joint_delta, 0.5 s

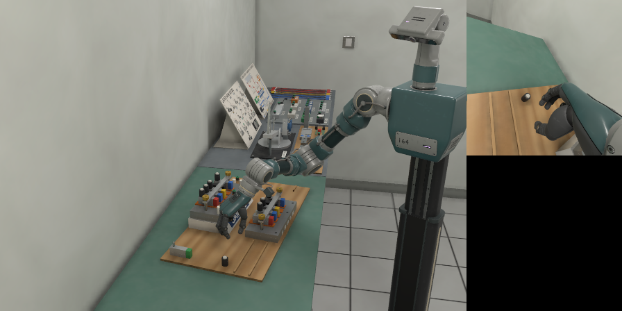R joints 6 39 1 101 22 -73 29, 521 -391 100, -1 0 -100, 92 -39 -1, 33, tips 15 23 124, 24 71 126, 6 71 125, -10 40 66, -21 39 59. Torso joints 842. Base. Camera 1581 572 959, -69 -62 -38, -67 74 -1

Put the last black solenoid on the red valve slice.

R606442428360450555488499t500500500i501499500m500500500r500500499l501500499 B500500500
